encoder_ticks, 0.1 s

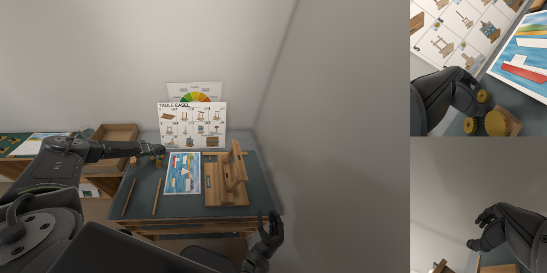R joints -34 21 -41 118 71 67 27, 311 -139 211, 93 29 21, 32 -94 -12, 36, tips 13 15 105, 18 64 105, 3 63 105, -11 64 102, -23 66 92. L joints 62 58 -110 69 49 -10 50, 530 422 28, 0 0 -100, -100 4 0, 25, tips 13 -13 104, 13 -65 105, 5 -37 63, -8 -34 56, -18 -33 50. Torso joints 851. Base. Head 17 46. Camera 129 25 722, 66 20 -72, 29 -96 0
1659,2284,1586,3393,2859,2810,2352,36,13,15,105,18,64,105,3,63,105,-11,64,102,-23,66,92,2754,2710,797,2836,2610,1934,2616,25,13,-13,104,13,-65,105,5,-37,63,-8,-34,56,-18,-33,50,851,0,0,2048,2237,2574

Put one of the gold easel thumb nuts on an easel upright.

1659,2285,1586,3393,2858,2810,2352,36,13,15,105,18,64,105,3,63,105,-11,64,102,-23,66,92,2744,2705,803,2826,2604,1938,2620,25,13,-13,104,13,-65,105,5,-37,62,-8,-34,56,-17,-33,50,851,0,0,2048,2237,2574
